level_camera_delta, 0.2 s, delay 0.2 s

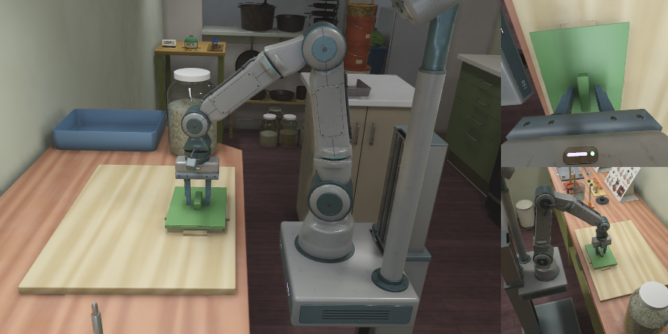R -121 589 1067, 0 100 0, -100 0 -3, 40. Base. Camera 649, 1 41 91, 100 -3 0

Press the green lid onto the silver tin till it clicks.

R500496500500500500540 B500500500
